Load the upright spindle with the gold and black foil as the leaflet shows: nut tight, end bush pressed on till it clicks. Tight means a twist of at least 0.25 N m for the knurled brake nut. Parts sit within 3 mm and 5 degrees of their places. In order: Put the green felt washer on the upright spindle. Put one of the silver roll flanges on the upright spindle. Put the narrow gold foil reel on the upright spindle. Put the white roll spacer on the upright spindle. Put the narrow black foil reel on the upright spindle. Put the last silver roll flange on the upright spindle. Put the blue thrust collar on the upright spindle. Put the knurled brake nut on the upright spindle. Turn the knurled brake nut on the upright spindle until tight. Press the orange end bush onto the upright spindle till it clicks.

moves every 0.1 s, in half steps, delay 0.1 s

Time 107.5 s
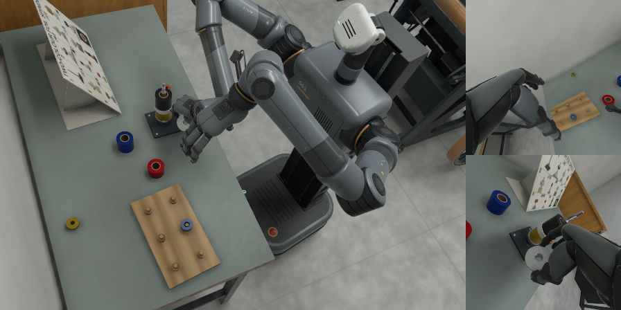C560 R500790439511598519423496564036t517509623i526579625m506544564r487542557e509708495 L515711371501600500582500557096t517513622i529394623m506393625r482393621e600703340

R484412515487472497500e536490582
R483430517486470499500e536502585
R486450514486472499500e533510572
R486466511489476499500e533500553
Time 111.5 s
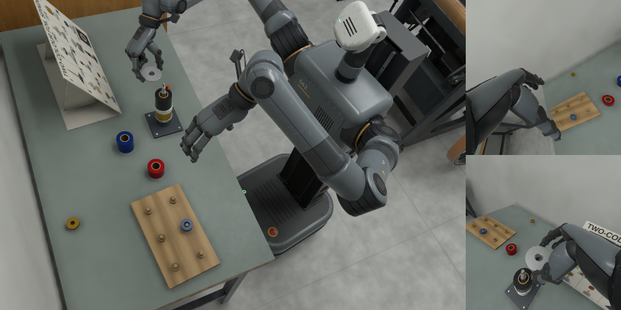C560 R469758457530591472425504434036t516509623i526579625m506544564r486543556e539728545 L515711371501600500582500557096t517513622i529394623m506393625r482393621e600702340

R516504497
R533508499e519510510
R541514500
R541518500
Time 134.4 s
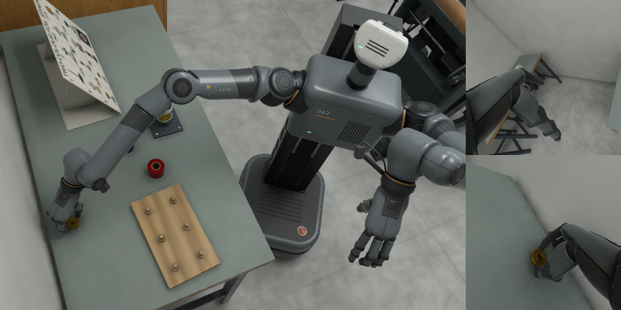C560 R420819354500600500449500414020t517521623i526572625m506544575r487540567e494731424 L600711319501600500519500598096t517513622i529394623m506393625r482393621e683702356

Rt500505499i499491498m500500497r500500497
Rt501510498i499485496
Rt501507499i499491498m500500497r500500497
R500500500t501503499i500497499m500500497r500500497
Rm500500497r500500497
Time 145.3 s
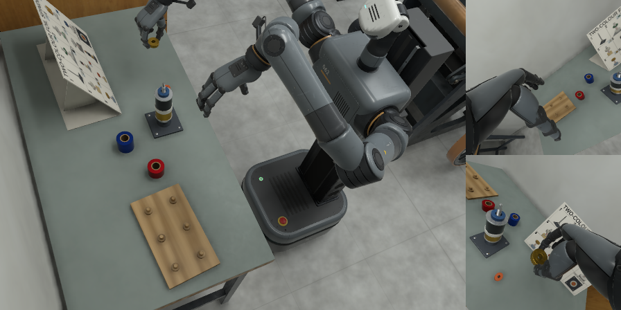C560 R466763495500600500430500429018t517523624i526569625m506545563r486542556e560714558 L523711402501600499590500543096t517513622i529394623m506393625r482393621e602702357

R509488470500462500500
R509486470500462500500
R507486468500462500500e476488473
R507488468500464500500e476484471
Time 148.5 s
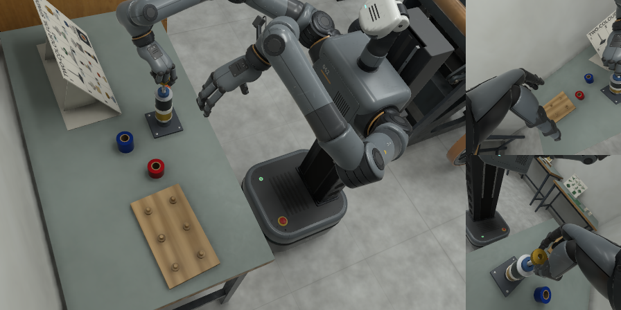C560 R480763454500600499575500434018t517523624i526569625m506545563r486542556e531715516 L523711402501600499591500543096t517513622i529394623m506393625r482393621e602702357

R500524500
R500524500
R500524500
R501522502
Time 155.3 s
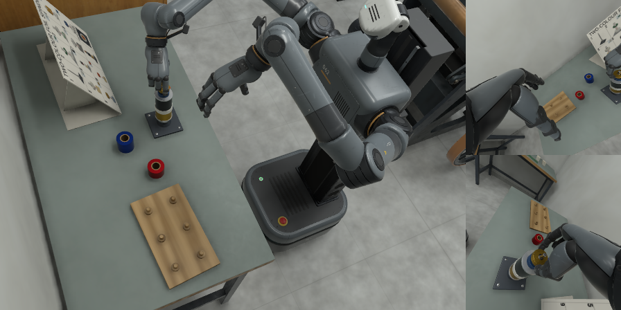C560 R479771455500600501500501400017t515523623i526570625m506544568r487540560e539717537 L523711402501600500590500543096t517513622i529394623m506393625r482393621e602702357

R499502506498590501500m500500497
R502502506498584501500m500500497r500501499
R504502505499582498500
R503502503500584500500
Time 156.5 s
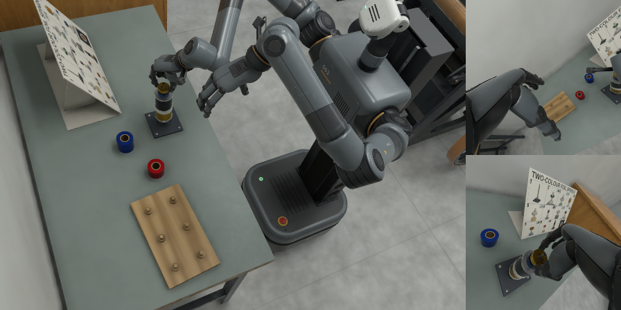C560 R480771456500600499416500554018t516523624i526569625m506545564r486543557e539707529 L523711401501600499590500543096t517513622i529394623m506393625r482393621e602702357

R501500502502554499500t499500500m500499500r500499501
R501500502501524502500t500499500i500502500
Ri500503500
Rt501498500i501504500
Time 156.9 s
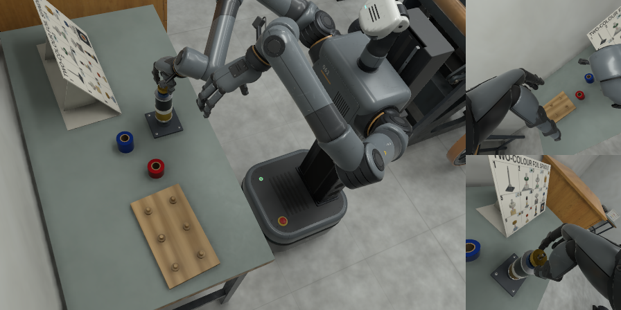C560 R481771456500600500438500579021t515520624i526571625m506544564r487542557e535707518 L523711402501600499590500543096t517513622i529394623m506393625r482393621e602702357

Rt501494500i501506500m500500505r500499504
Rt501494500m500500506r500499505
Rt501496500m500501507r500499506
R500498497t501499500m500500506r500499505
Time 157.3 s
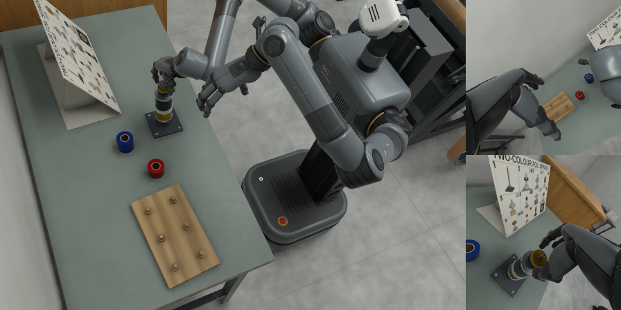C560 R481771456500600500438500579029t516514624i526577625m506544569r487541561e535707518 L523711402501600499591500543096t517513622i529394623m506393625r482393621e602702357

Rt500501500m500500505r500500504
Rt500501500
R498500501
Rr500500501e503492497
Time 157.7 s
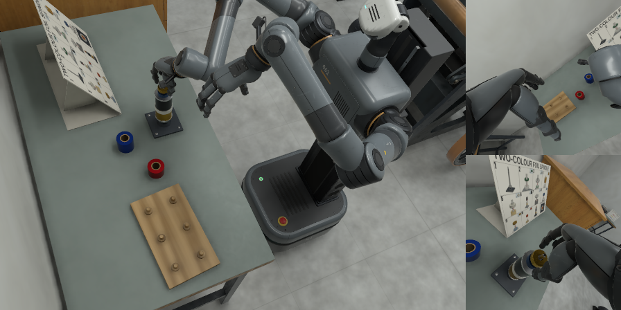C560 R481771456500600500438500578029t517515624i526578625m506544574r487540566e535707518 L523711402501600499590500543096t517513622i529394623m506393625r482393621e602702357

hold
hold
R503502500500472500500
R500502500500440500500
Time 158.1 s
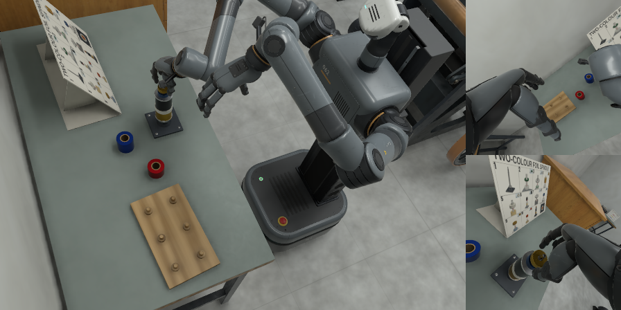C560 R480771456499600500436500577029t517515624i526578625m506544574r487540567e535706518 L523711401501600499590500543096t517513622i529394623m506393625r482393621e602702357

R500500503500416500500
R498500504499400498500
R498500501497392500500e541514588
R499500498498392501500
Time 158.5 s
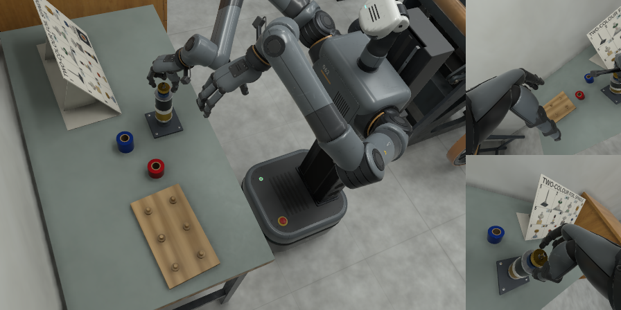C560 R480771456501600500403501523029t517515624i526578625m506544574r487540567e540708532 L523711402501600500590500543096t517513622i529394623m506393625r482393621e602702357

R497498497498392501500
R496500498497394503500
R496498498496402501500
R496498498497412500500e508498509
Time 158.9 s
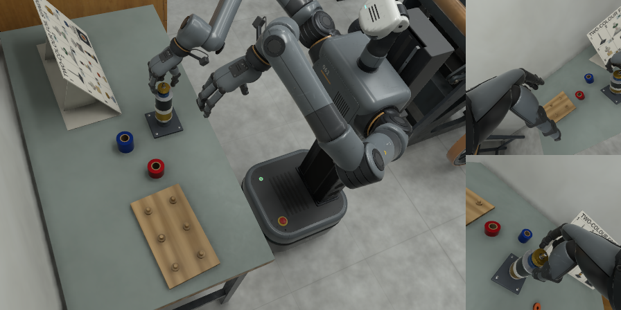C560 R479772456500600501415501447029t517515624i526578625m506544574r487540567e547712545 L523711402501600500590500543096t517513622i529394623m506393625r482393621e602703357

R496498498498418501500
R497498497498418501500
R499500496498416501500e471530480
R499498496500410500500
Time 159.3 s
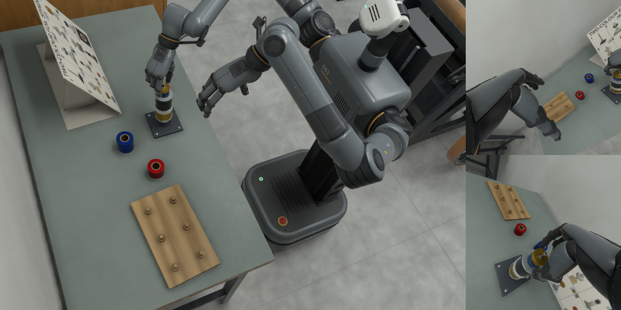C560 R479771455500600500462500407029t517515624i526578625m506544574r487540567e546712545 L523711402501600499590500543096t517513622i529394623m506393625r482393621e602702357

R500500497500404500500
R502498493500396500500
R502500493500394500500t500501500i500499500
R503502495502404499500t500507500i499493500
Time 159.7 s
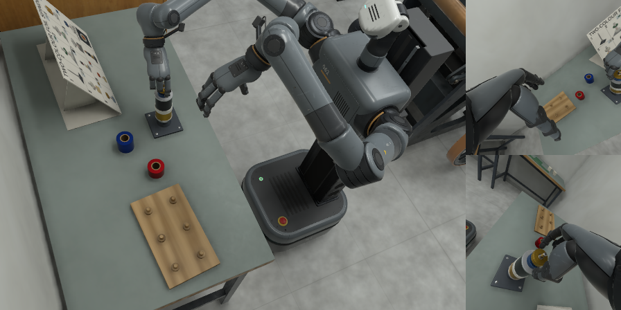C560 R479771454499600500533500406029t517515624i526578625m506544574r487540567e537719535 L523711402501600499590500543096t517513622i529394623m506393625r482393621e602702357

R503502497502418499500t500512500i499488500e464518415
R503500500502446499500t500512500i499488500
R503498500503478500500t500501499i500499499
Rt501506498i500494498m500500498r500500498
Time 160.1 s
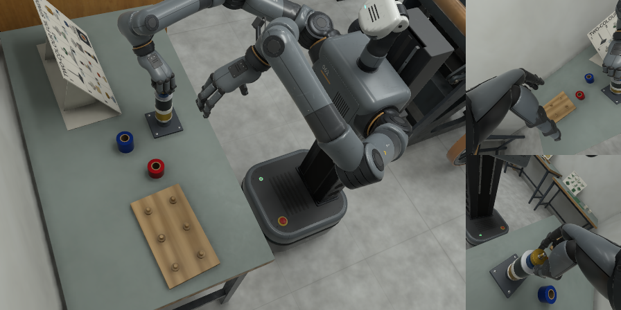C560 R479772453500600499574499433019t516521624i526570626m506544574r487540567e530724520 L523711401501600499590500543096t517513622i529394623m506393625r482393621e602702357

Rt501512497i499489496m500500497r500500497
Rt502515497i499487497m500500497
Rt502516497i499485496m500500497r500500497
Rm500500497r500500497
R503498503m500500497r500500497
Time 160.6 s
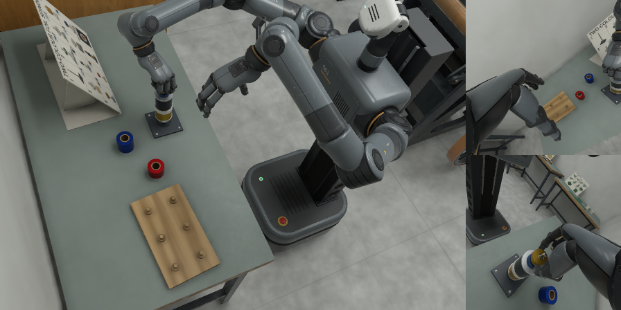C560 R480772454500600500574500433018t516522623i526569625m506544571r487540563e529724519 L523711402501600499590500543096t517513622i529394623m506393625r482393621e602702357

Rm500500497r500500497
hold
Rm500500497r500501497
hold
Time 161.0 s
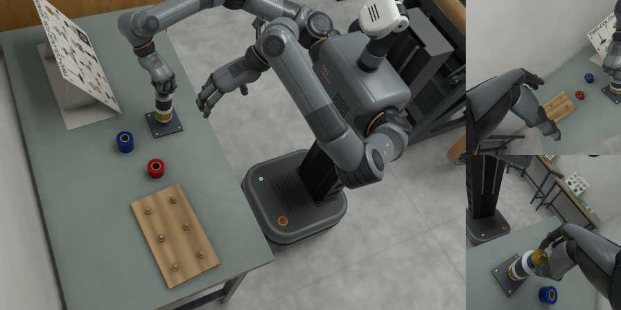C560 R480772454500600500574500433017t515522623i526569625m506544567r487541559e530724519 L523711401501600500590500543096t517513622i529394623m506393625r482393621e602702357

R501496502500508500500
R501496502500534500500t504516496m500501498r500501499
R500496503500562500500
R501496504500586500500e537476581
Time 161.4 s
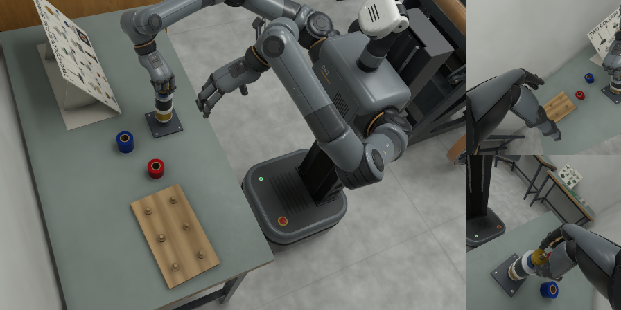C560 R479772454500600500562500422018t515523623i526569625m506545564r487542557e531723522 L522711401501600500590500543096t517513622i529394623m506393625r482393621e602702357

R501496504499602498500
R501496504497606500500
R501496504498602501500
R502496506500594500500e546470547
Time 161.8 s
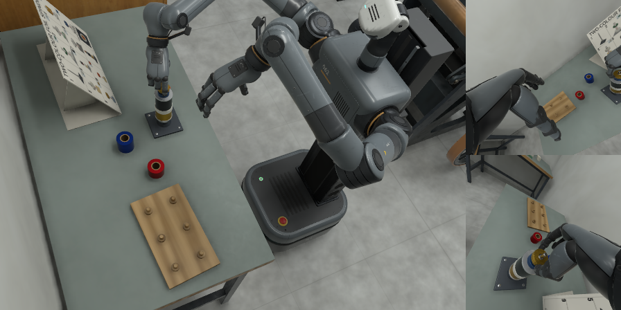C560 R479772455500600501494501400017t515523623i526570625m506545564r487542557e540719539 L523711402501600500590500543096t517513622i529394623m506393625r482393621e602702357

R504496505499588498500
R504496502497586500500t505514497r500501499
R505496503498586501500
R505496503501588502500
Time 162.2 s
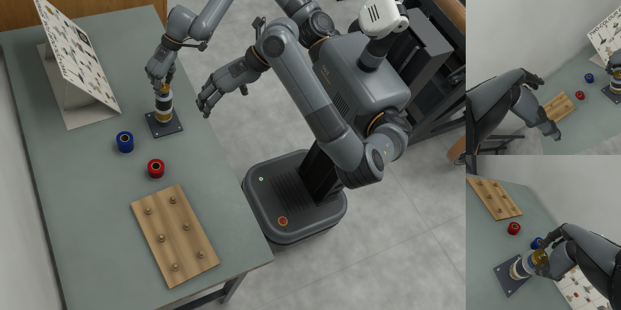C560 R479772455501600500440501420017t515524623i526570625m506545564r486543557e547714547 L523711401501600500590500543096t517513622i529394623m506393625r482393621e602702357

R506496501502596499500
R506496501500604500500
R506496501501608502500e463486442
R506496501503610500500
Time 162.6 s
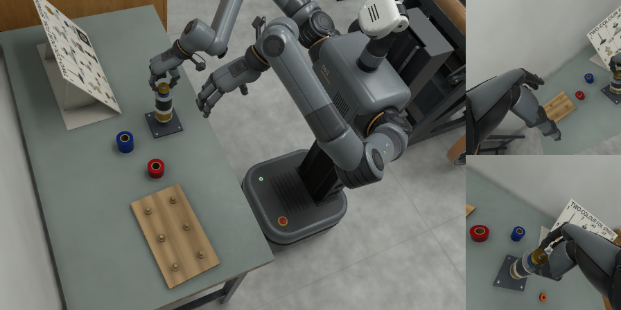C560 R480771456501600499401501488017t517524623i526571625m506545564r486543556e545714544 L523711402501600499590500543096t517513622i529394623m506393625r482393621e602702357

R506496501503610500500
R503496500503606500500t502510498i499488497e461488411
R503496500503592500500t500503499i500497499
R503494500503570500500t500501500i500501500
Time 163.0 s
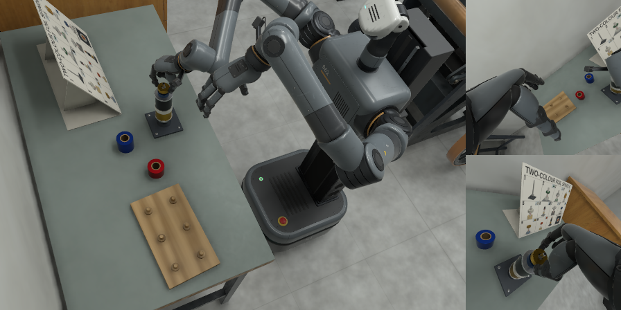C560 R481771456500600499421500561018t517522623i526570625m506545564r486543556e537711528 L523711401501600499590500543096t517513622i529394623m506393625r482393621e602702357

R503496500502538499500t500500499i500502500
R501496502502514499500t501500500i500503500
Rt501499500i500503500
Rt501495500i501506500m500499502r500499502
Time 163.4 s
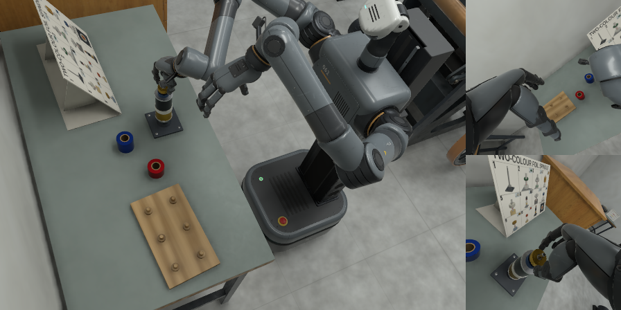C560 R481771456500600500439500579022t517520623i526573625m506545564r486543556e534711520 L523711402501600499590500543096t517513622i529394623m506393625r482393621e602702357

Rt500494500i500504500m500500506r500498506
Rm500500506r500497506
R499502498t499498500m500500506r500498506
Rm500500505r500499505
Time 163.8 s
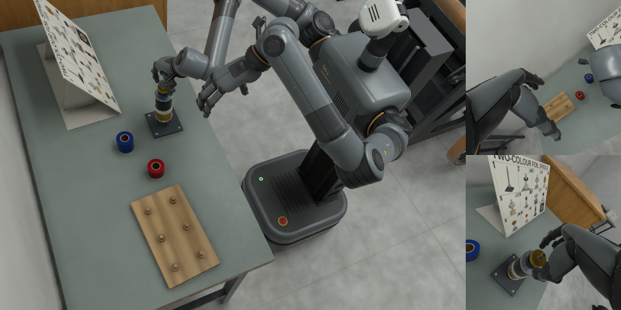C560 R481771456500600500438500579030t517515623i526577625m506545569r487540562e534711519 L523711402501600499591500543096t517513622i529394623m506393625r482393621e602702357

Rm500499504
hold
Rm500500502
Rm500500501r500500501
R500500500500482500500
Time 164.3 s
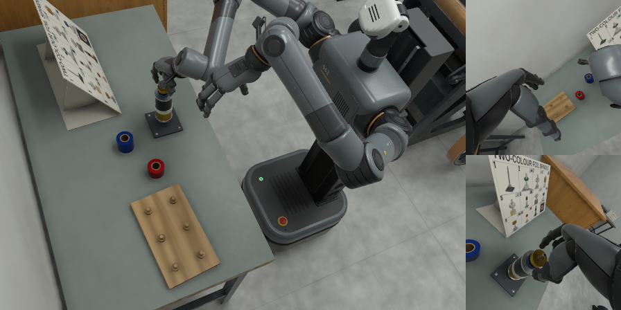C560 R481771456500600500438500579029t516514623i526577625m506544574r487540566e533711519 L523711402501600499590500543096t517513622i529394623m506393625r482393621e602702357

R500500500500454500500
R498500501498426501500e523498563
R498500501498406501500
R498500501498394501500
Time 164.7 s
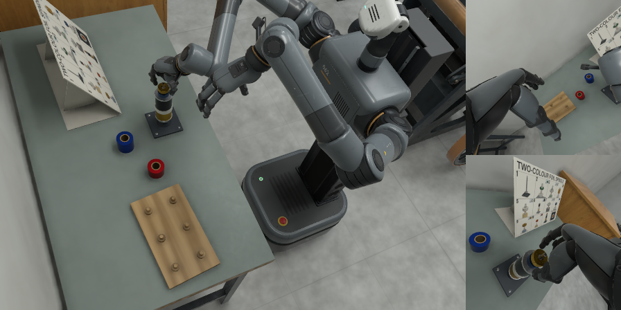C560 R480771455500600500417500556029t516514623i526577625m506544575r487540567e536711526 L523711401501600500590500543096t517513622i529394623m506393625r482393621e602702357

R498500501498392501500
R497500500498392501500e544510570
R496500498498392501500
R497498497497398500500
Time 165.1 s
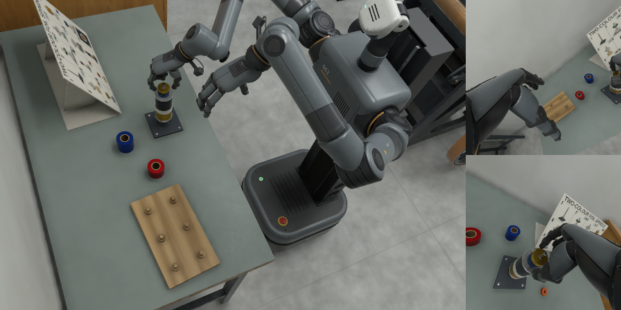C560 R480772456500600501402500481029t516514623i526577625m506544575r487540567e544714543 L523711402501600500590500543096t517513622i529394623m506393625r482393621e602702357

R496498498497406500500
R496498498498412501500
R496498498498416501500
R496498495498418501500 L500500500
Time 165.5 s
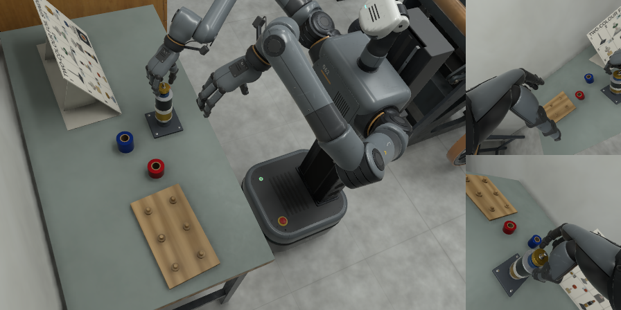C560 R479772456500600501438501421029t516514623i526577625m506544575r487540567e547715547 L523711402501600499590500543096t517513622i529394623m506393625r482393621e602702357

R498500494499412498500e463532468
R501500494499402498500
R502502496500394500500
R501500494500392500500
